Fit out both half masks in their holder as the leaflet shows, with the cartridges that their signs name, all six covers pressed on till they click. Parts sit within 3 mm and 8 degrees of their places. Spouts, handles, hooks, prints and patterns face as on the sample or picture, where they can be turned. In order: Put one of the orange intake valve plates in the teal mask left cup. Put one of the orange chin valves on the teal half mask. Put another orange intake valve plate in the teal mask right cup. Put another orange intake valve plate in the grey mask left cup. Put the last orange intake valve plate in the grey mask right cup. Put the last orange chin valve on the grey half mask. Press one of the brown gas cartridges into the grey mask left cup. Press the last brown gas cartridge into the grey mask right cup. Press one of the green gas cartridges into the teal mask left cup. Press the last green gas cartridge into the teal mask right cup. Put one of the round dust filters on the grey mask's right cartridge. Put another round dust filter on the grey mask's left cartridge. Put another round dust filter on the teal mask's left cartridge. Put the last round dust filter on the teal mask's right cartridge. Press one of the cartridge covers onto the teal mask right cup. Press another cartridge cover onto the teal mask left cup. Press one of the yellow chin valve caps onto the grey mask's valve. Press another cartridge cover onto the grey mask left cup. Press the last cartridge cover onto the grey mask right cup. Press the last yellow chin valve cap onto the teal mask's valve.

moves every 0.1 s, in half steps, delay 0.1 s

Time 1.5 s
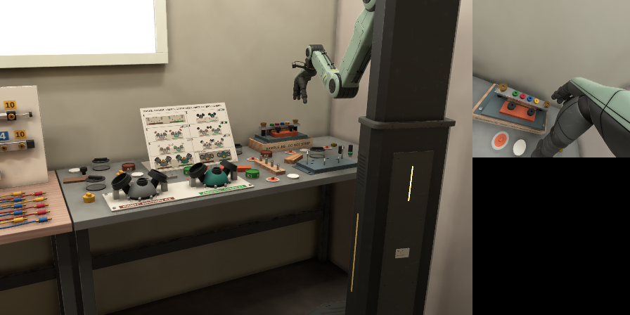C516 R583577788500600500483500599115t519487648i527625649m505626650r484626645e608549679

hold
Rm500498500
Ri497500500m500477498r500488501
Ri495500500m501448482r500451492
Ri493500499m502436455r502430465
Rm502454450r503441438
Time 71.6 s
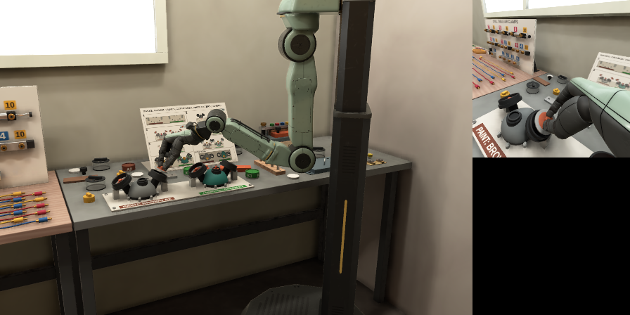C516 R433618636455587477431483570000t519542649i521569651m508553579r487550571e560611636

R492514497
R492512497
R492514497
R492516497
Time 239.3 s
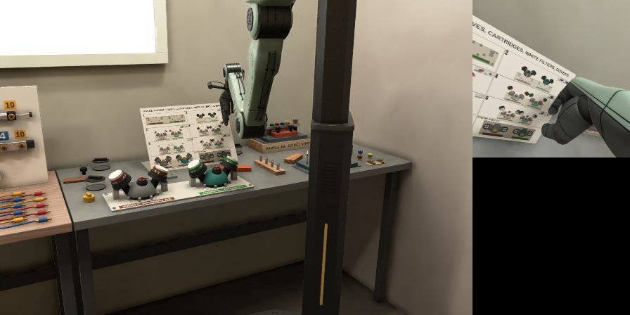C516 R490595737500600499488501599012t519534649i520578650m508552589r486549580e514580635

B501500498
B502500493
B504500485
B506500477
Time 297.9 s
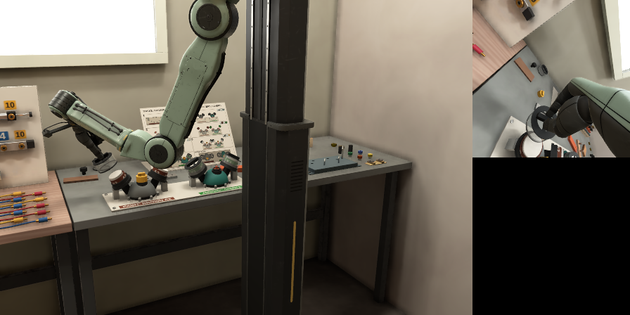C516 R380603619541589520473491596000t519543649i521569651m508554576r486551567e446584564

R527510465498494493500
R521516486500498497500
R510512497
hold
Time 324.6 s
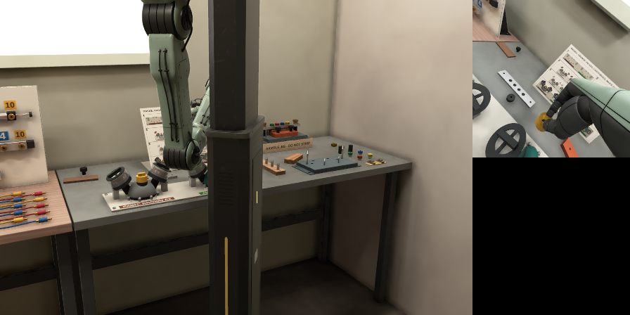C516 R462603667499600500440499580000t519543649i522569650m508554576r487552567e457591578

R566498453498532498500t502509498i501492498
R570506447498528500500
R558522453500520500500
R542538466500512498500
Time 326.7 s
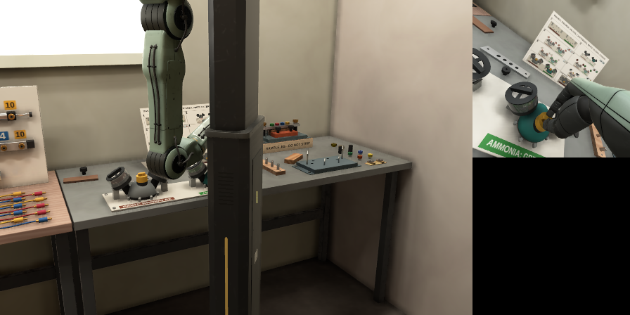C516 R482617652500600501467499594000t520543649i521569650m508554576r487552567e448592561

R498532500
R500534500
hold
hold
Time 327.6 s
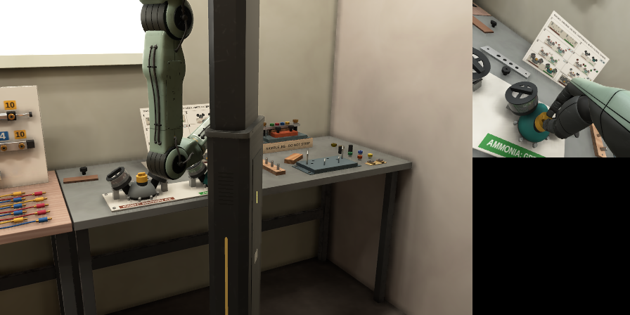C516 R482617652500600501467499594000t520543649i522569650m508554576r487552567e448592561

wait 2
R500502500t500504499i501495499
R500500500t500499500i500499500
Ri500501500
hold
R500500500t500499500i500501500
R500496500i499502500
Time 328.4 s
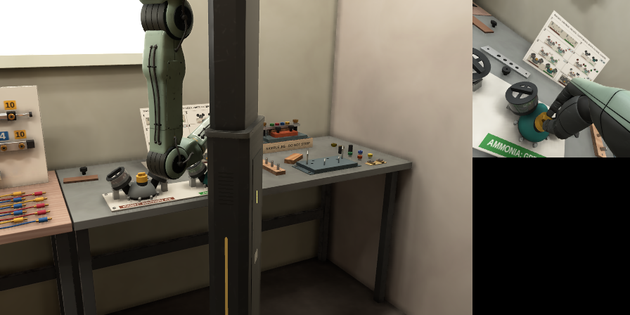C516 R482617652500600500467500594002t520541649i521570651m508554576r487552567e448592561

R500484500t500495500i499506500m500500501r500500501
R500470498t500500499i500501500m500500502r500498503
R504450494t500498500i500503500m500496505r500498506
R507430488t500495500i499504500m500500506r500499506
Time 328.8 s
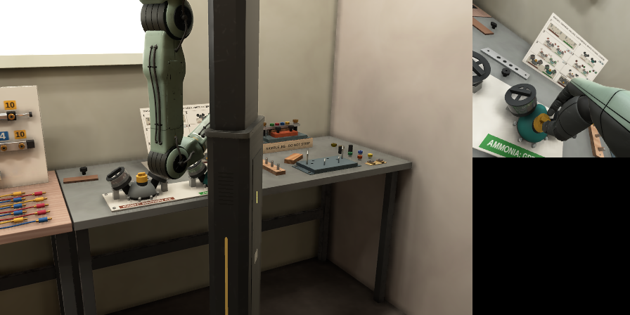C516 R482614651500600501467500594006t519539649i521574651m508554577r487552568e449592562

R509422482t500491500i499508499m500500505r500499507
R509426482498500500500t500490500i499510499m499503506r500499506
R507444488t500489500i499510500r500498505
R504462494t500490500i499510500m500500503
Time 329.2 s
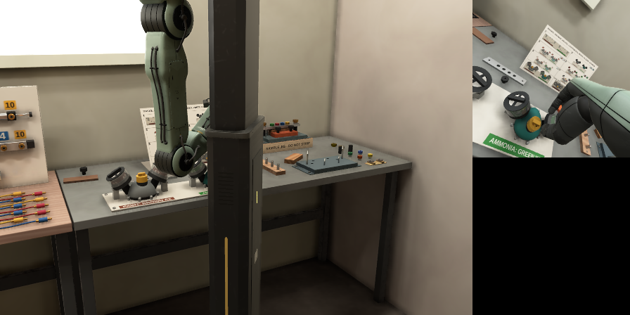C516 R484598648500600501467499594017t519531649i520581650m508553584r487549577e454592568

R500482498m500500502
Rt500497500
Rm500500502
hold
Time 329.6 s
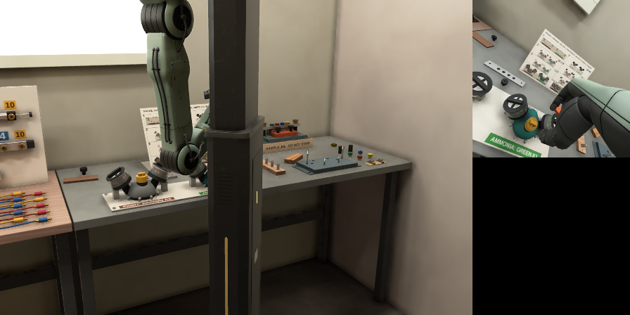C516 R484593647500600500467500594031t519522649i519591650m508554587r487548580e457592572

Rm500499501
Rm500499501
hold
hold
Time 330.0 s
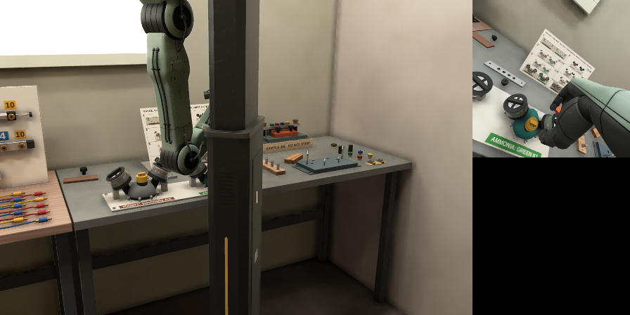C516 R484593647500600500467500594031t519522649i519591650m508553589r487548580e457592572

hold
hold
hold
hold
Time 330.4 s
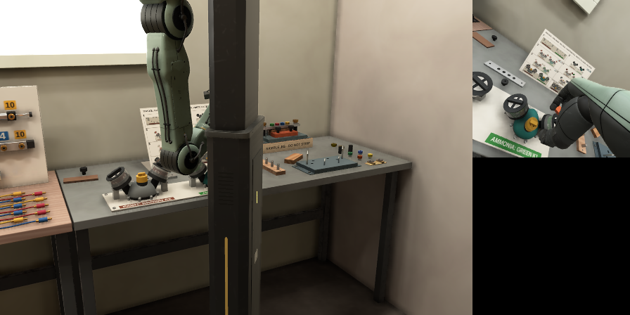C516 R484593647500600500467500594031t519522649i519591650m508553589r487548580e457592572

done
